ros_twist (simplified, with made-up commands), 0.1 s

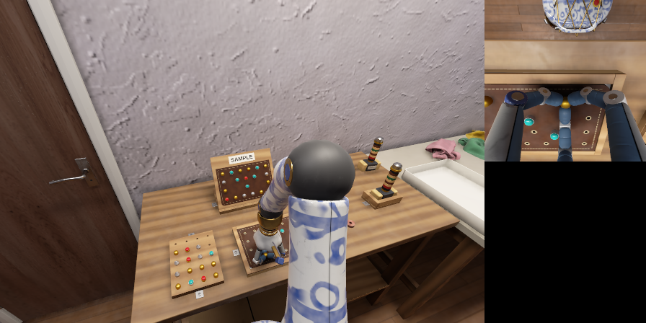R 409 -92 20, -1 0 -100, 51 86 0, 11, tips 0 -13 131, 12 6 132, -12 7 131. Base. Camera 24 123 730, 78 -26 -57, -32 -95 0

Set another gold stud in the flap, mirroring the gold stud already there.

twist: {linear: {x: 0.000, y: 0.000, z: 0.000}, angular: {x: 0.00, y: 0.00, z: 0.00}}
gripper: {position: 0.012}
thumb: {thumb_x: 0.000, thumb_y: -0.021, thumb_z: 0.005}
index: {index_x: 0.020, index_y: 0.015, index_z: 0.011}
middle: {middle_x: -0.020, middle_y: 0.015, middle_z: 0.010}
cmd_vel: {linear: {x: 0.000, y: 0.000}, angular: {z: 0.00}}
